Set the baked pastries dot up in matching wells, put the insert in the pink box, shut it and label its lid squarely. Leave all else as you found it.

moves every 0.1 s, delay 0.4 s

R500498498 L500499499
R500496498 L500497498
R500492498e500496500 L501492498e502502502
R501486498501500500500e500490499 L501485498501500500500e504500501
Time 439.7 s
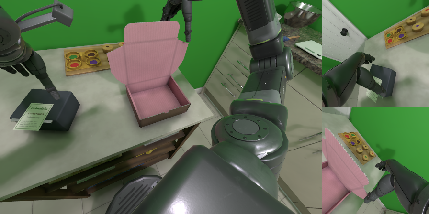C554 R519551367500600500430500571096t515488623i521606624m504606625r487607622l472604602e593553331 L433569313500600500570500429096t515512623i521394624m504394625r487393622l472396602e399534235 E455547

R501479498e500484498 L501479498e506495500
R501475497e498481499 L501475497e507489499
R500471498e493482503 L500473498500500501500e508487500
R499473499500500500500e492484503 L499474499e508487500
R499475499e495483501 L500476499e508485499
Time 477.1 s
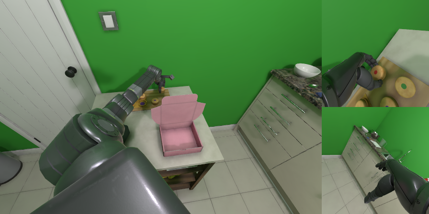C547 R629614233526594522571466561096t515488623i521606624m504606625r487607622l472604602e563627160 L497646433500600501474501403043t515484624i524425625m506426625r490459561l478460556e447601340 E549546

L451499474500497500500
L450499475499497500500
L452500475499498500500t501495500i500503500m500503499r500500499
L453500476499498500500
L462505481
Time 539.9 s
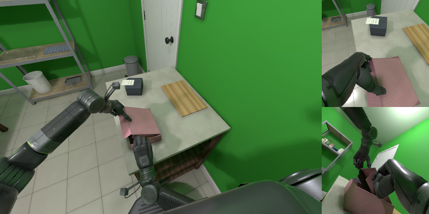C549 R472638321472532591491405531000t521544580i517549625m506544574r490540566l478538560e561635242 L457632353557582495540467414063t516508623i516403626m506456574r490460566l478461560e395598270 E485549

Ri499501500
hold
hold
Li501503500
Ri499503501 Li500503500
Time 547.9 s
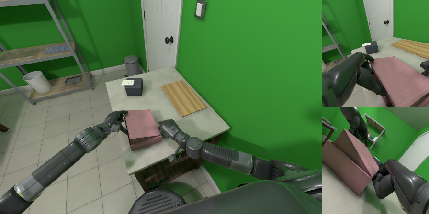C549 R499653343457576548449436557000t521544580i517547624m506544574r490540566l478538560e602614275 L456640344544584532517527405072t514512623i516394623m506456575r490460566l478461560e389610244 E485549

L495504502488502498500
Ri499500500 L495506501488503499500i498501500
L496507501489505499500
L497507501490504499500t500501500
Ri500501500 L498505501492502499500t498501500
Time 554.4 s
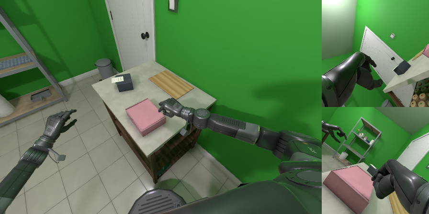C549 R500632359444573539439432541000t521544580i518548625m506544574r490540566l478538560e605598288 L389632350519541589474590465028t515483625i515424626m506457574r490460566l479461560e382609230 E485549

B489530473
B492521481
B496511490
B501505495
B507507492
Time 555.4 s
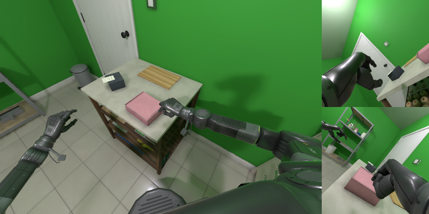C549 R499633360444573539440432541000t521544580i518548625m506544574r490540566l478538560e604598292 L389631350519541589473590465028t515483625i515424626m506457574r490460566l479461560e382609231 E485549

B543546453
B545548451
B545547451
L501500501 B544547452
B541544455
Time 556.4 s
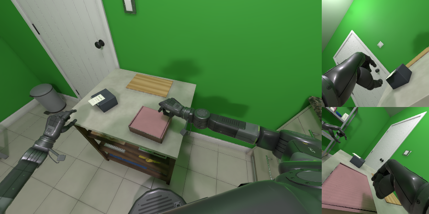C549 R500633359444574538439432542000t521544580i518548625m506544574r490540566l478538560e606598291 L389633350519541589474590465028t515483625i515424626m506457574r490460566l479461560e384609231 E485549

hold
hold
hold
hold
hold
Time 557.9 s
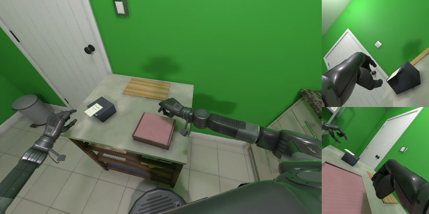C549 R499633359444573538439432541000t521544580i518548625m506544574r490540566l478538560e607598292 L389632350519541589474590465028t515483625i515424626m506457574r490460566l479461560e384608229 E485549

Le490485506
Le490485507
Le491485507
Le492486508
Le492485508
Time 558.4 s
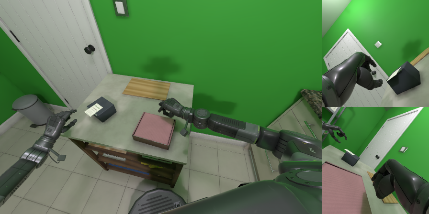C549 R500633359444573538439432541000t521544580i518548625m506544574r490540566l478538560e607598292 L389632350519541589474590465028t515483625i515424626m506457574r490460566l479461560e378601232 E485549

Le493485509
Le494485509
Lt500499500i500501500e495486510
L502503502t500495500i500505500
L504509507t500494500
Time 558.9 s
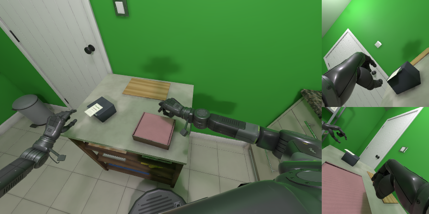C549 R500633359444573538439432541000t521544580i518548625m506544574r490540566l478538560e607598292 L389632350519541589474590465028t515483625i515424626m506457574r490460566l479461560e374593236 E485549

L508517512i500505500e510511519
L510523517500501500500t500495500i500506500
L512522520t500495500
L513516521t500495500i500506500
L513509518t500495500i500506500
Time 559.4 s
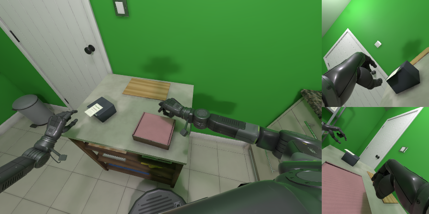C549 R500633359444574539439432541000t521544580i518548625m506544574r490540566l478538560e607599292 L390635352519541589474590465021t515479625i516428626m506457574r490460566l479461560e375592242 E485549

L512504515t500495500i500506500
L508501509t500495500i500506500
L504500504t499495500i500506500
Lt500495500i501506500
Lt500495500i501507500
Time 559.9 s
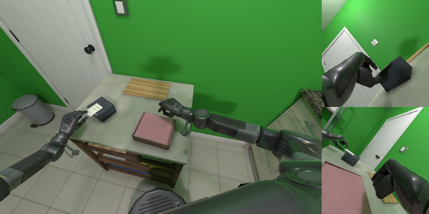C549 R499633359444574538439432542000t521544580i518548625m506544574r490540566l478538560e607598292 L396644362520541589473590465010t515472625i516436626m506457574r490460566l479461560e384599253 E485549

Lt500494500i501507500
Lt500494499i500504499
Lt500494499i500501499
Lt500495498i501508498r500500499
Lt501489496i503517494m500500497r500500497l500499498
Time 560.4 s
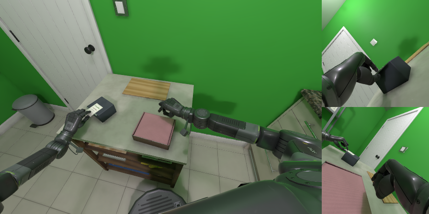C549 R500633359444573538439432542000t521544580i518548625m506544574r490540566l478538560e607598292 L397644364520541589473590465000t515464625i516445626m506457574r490460566l479461560e384599254 E485549

Lt502482492i505525489l500500497
Lt502481492i505525489m500500497r500500497
Lm500500497r500500497l501500497
L501495499i505523489m500500497r500500497
L501486500m500500497r500500497l501499498
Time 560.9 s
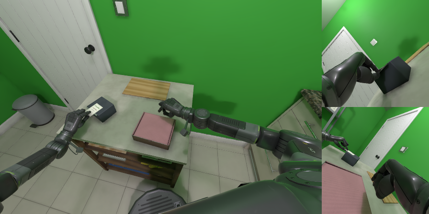C549 R499633359444573538439432542000t521544580i518548625m506544574r490540566l478538560e607598292 L397644364520540589473590465000t515459624i516447626m506456573r490460565l479461558e384599254 E485549

L501475500m500500497r500500497l500500498
L500465499
L502459497t502489496i503515494m500500497r500499497l500500498
L506459496t502494498i502510496m500500497l500499498
L519467493500498500500t501494498m500500497e488489484
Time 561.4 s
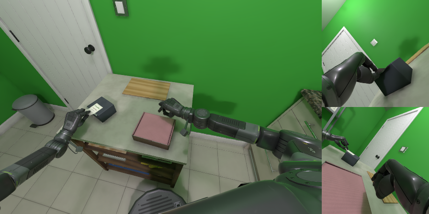C549 R499633359444574538439432542000t521544580i518548625m506544574r490540566l478538560e607598292 L398641364520541589474590465000t515458623i517449625m506456568r490460560l479460554e382596252 E485549

L536481490500496500500m500499498r500499499l500499499e495501483
L550493487500495500500t501493498i500511496l500499499
L555500486501495500500t502494498i501510496r500499499
L557502486501495500500r499499499l500499500
L556503487500494500500r499498499e521532492
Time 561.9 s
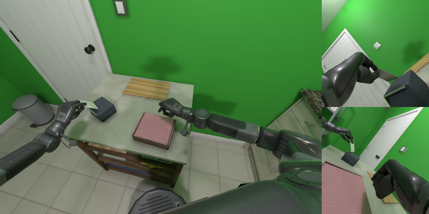C549 R500633359444574538439432542000t521544580i518548625m506544574r490540566l478538560e607598292 L403623362518541589474590464000t515459623i518449626m506456564r490459557l479460552e375591243 E485549

L555502487500494500500e524532495
L555502487501494500500e527531498
L556503486501494501500e530531500
L556503487500494501500
L555503487500494500500
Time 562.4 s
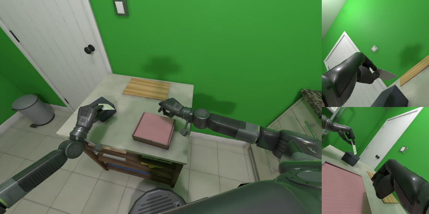C549 R499633359444573538439432542000t521544580i518548625m506544574r490540566l478538560e607598292 L430624356510541591478590461000t514459623i517449625m506455563r490457556l478458551e383606238 E485549

L555503486500495500500
L555503486500495501500
L555503486500494500500
L554503487501494500500e548520506
L552503488501495500500e546516505
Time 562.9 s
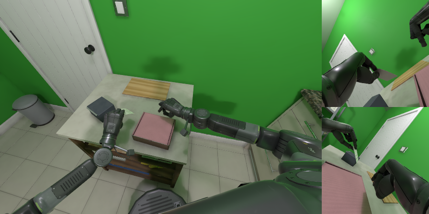C549 R499633359444573538439432542000t521544580i518548625m506544574r490540566l478538560e606598292 L458625349500541591483590460000t514459623i517449625m506455563r490457556l478458551e401621239 E485549

R498499500 L544502490500496500500e541512504
R497499501 L533501492499497500500
R496499501 L519500494500498500500t504492498i502511496
L507500497t504494498i502510496
hold
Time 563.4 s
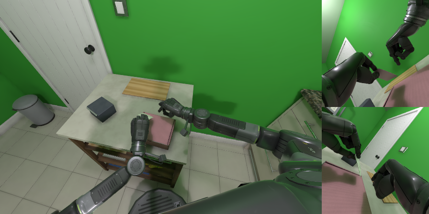C549 R499633359444573539439432542000t521544580i518548625m506544574r490540566l478538560e606598292 L486627342491540591486590459000t514459623i517449625m506455563r490457556l478458551e425631241 E485549

Lt503494498
hold
hold
hold
L498500500
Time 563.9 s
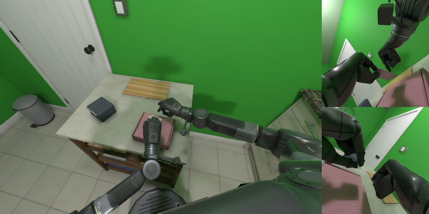C549 R498633360444573538439432542000t521544580i518548625m506544574r490540566l478538560e606598293 L493627341488541591487590458000t515459623i517449625m506455563r490457556l478458551e430632241 E485549

hold
L498500500
hold
hold
L499500500
R498502497 L498505500500498498500
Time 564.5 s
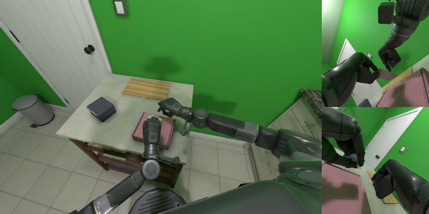C549 R498633360444573538439432542000t521544580i518548625m506544574r490540566l478538560e606598293 L492628341489541591487590458000t515459623i517449625m506455563r490457556l478458551e429632241 E485549

R497505495 L497511500500497495500
R497508492 L497516499500497493500
R496509491 L497518499500497493500
R496509491 L496519495500497495500
R496509491500500501500 L496519491500498497500
R496508492 L496518490
R497506494 L496516492
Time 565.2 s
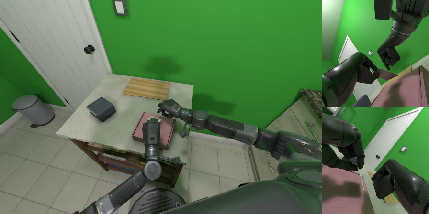C549 R498635357444573538439432542000t521544580i518548625m506544574r490540566l478538560e605601290 L491633341488541590495591458000t515459623i517449625m506455563r490457556l478458551e432633240 E485549

L497510495
R499501499
hold
hold
hold
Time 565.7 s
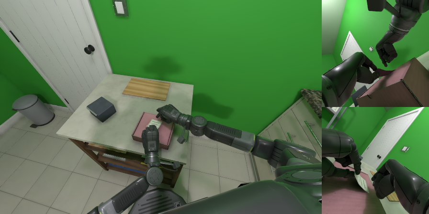C549 R496639354443573539440431542000t521544580i518548625m506544574r490540566l478538560e603606287 L490642337488542590499591458000t515459623i517449625m506455563r490457556l478458551e432633237 E485549

R497504496500499499500
R495510492
R495512492
R497512495
R499510498 L500499501
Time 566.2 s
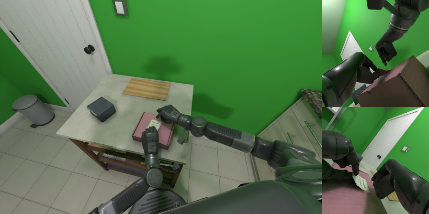C549 R496640354443573538440432541000t521544580i518548625m506544574r490540566l478538560e603606287 L490642337487542590499591458000t515459623i517449625m506455563r490457556l478458551e432633237 E485549

R499510498 L500499502
R499507499
R499506499 L499500501
hold
Ri500498499
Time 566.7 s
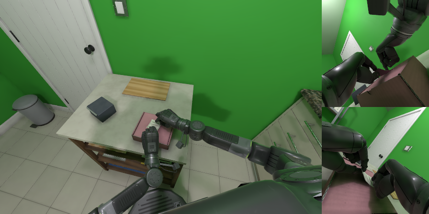C549 R495646351444573538439432541000t521544580i518548625m506544574r490540566l478538560e601611282 L490642337487542590499591458000t515459623i517449625m506455563r490457556l478458551e432633237 E485549

R499504501
hold
Ri499500500
R499503500500500499500
hold
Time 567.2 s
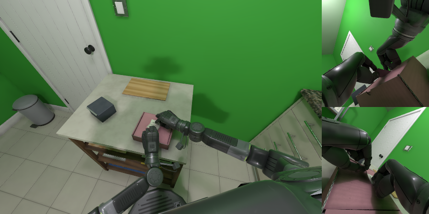C549 R495647351443573538439432541000t521544580i517550625m506544574r490540566l478538560e600612281 L490642338487542590499591458000t515459623i517449625m506455563r490457556l478458551e432633237 E485549

R499503501i500498499 L499499502
Ri500496499 Le498499504
Ri501494498
hold
hold
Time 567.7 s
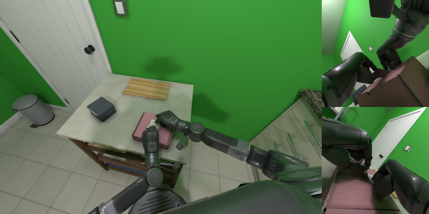C549 R495647351443573538439432540000t521544580i517551625m506544574r490540566l478538560e600612281 L490642338487542590499591458000t515459623i517449625m506455563r490457556l478458551e432633238 E485549

Lt503495499i501508498
R499505500i501494498 Lt501498499i500503499
Lt500501500i500499500
Lt500502500
L498499501t500502500i500498500
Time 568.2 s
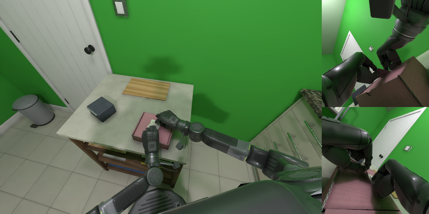C549 R495647351443573538439432540000t521544580i517549625m506544574r490540566l478538560e600612281 L490642338487542590499591458000t515459623i517449625m506455563r490457556l478458551e432633238 E485549

Ri501493498 Lt500503500i500498499
L498499500t500507501i499493500m500500502r500501501l500501501
L499499499t500510501i499492500m500501505r500501502l500500503
L498499498t499510501m500501504r500502506l500501504
R500505500i501495498 L498499498t499508500i499496500m500501507r500501504l501503504
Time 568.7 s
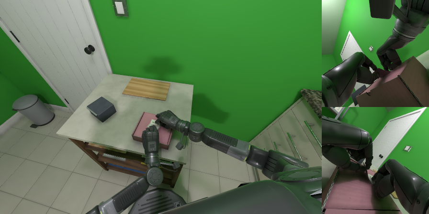C549 R495647351443573539439431540000t521544580i517549625m506544574r490540566l478538560e600613281 L490642338487542590499591458000t516461623i517447626m506455563r490457556l478458551e432633238 E485549

L498499498t499505500i499498500r501503504l501502505
L499499498m500500505r500502504
Ri501495498 L499499497r500501503
L499498496t499499499m500500502r500500502l501500502
L498499496t499497499r500499501
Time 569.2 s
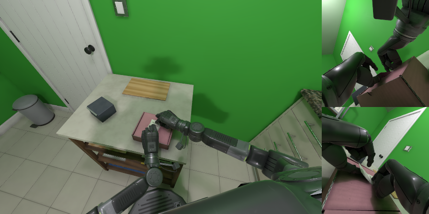C549 R495647351443573538439431540000t521544580i517548624m506544574r490540566l478538560e600613281 L490642337487542590499591458011t516473625i516438625m506457570r490459561l478461556e431633237 E485549

Ri500495498 L498499496r500499501
L498499495t498496499r500499501
L498499495t497496500
L498499494t497496500
L498499494t496496499
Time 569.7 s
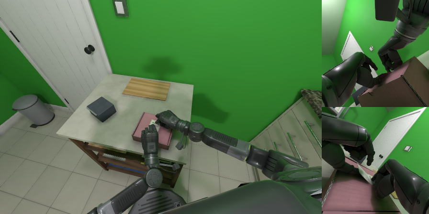C549 R495647351443573538440431540000t521544580i518546624m506544574r490540566l478538560e600613281 L489641336487542590499591458012t516474624i516437625m506457574r490460565l479461560e431633237 E485549

Ri500496499 L497498492t496496499
R500505501 L496498490
R500500499i500498499 L495498487t500499500
R498495495 L495497486
R495494487 L494494484t502500500
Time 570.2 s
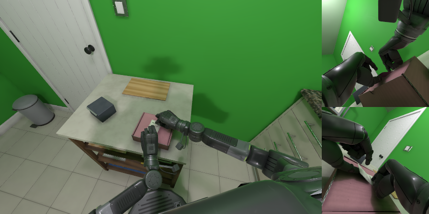C549 R495647351443573538439431540000t521544580i517546624m506544574r490540566l478538560e600612281 L489641335487541590499591458009t516471625i516437625m506457574r490460566l479461560e430633235 E485549

R493496481 L492490480
R494503484i499502501 L486485473
R496509491i499503501 L480482468e474494478
R498508497 L476481467
R499505499 L477482471
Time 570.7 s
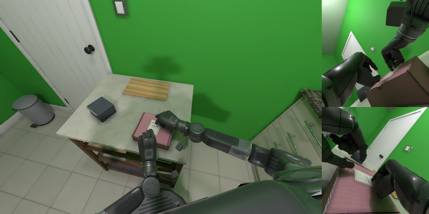C549 R494645347444573538439432541000t521544580i518545623m506544574r490540566l478538560e602610281 L487639327488542590499591458006t515469624i516437625m506457574r490460566l479461560e426633228 E485549

Ri500502501 L481486477
L486490484
L493495493
R498503500i500499500 L497498499
R497498498
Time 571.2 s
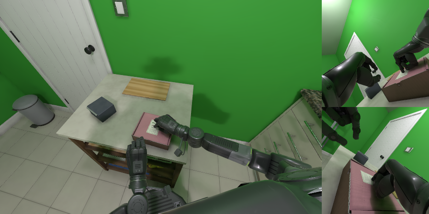C549 R493647344444573539439432540000t521544580i517548624m506544574r490540566l478538560e601613279 L477630312488542590499591458006t515468624i516437625m506457574r490460566l479461560e413629217 E485549

R496493494
R494493487i500498499
R493497482
R495504486
R497510492
